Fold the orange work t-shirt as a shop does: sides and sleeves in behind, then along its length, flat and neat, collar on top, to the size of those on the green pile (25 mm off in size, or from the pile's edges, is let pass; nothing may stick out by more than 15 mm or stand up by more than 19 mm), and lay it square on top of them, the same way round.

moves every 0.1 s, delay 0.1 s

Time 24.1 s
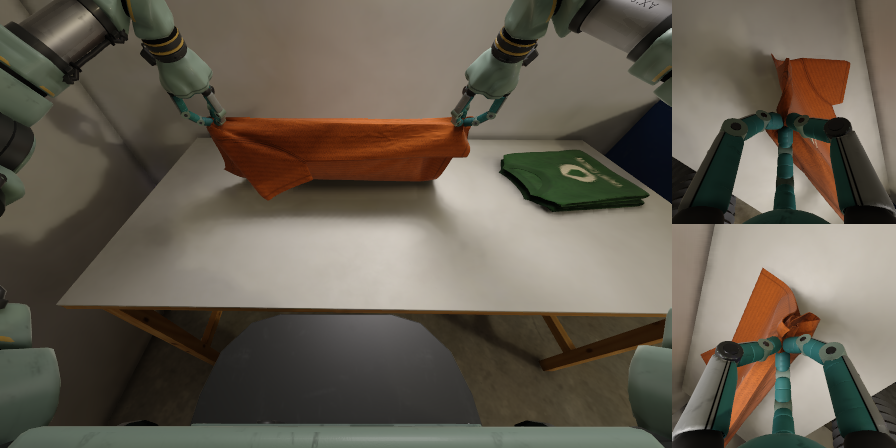C549 R573560385500594534499534406003t500489644i508503643m491503643e604522303 L427560386500594534501466594003t500511644i508496643m491497643e395529307 E500548

R500514510 L500513510
R500513508 L500513508
R500513504501500500500 L500513505501500500500
R501513502 L500513502
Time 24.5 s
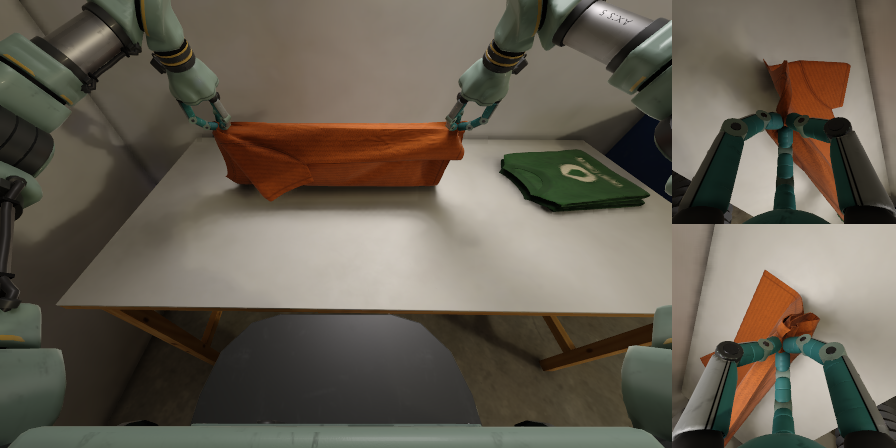C549 R573565388500594534499534406003t500489644i508503643m491503643e602525304 L426565390501594534501466594003t500511644i508496643m491497643e397532308 E500548

R501512497 L500512496501500500500
R500512491501500500500 L499512491
R500511484 L499511484
R500510478 L499510478e486515493
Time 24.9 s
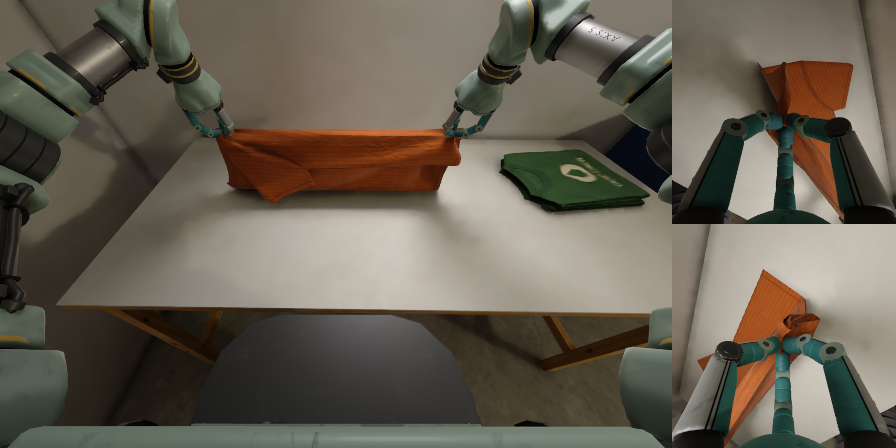C549 R573570388500594535499535406003t500489644i508503643m491503643e604528304 L427570390501594535501465594003t500511644i508496643m491497643e395535308 E500548

R500510475 L500510474e484515491
R500511473 L500511473e483514489
R500512475 L500512476
R500514477 L499514478
